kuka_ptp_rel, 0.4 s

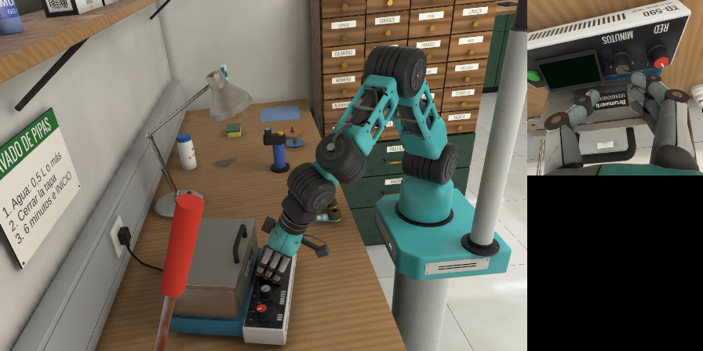R joints -45 33 98 25 32 -44, 483 302 134, 41 -8 -91, 30 95 5, 35, tips 0 -26 121, 19 24 123, 0 24 123, -19 25 123. Camera 468 985 740, 1 -88 -48, -100 4 -9

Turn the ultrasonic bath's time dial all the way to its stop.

PTP_REL {A1 2.47, A2 3.16, A3 -6.55, A4 -4.88, A5 7.81, A6 -31.90}
GRIP(36.2)
